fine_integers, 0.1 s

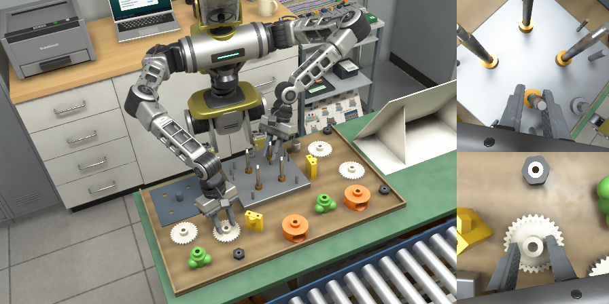R 620 -170 39, 23 9 -97, 36 -93 0, 35. L 415 40 74, 28 -38 -88, -81 -59 0, 22. Base. Camera 1457 -288 1065, -74 14 -66, 26 96 -9
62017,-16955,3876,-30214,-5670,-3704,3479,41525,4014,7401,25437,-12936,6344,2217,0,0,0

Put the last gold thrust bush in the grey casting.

62025,-16961,3539,-30215,-5667,-3709,3479,41526,4010,5595,25438,-12936,6367,1245,3,3,1
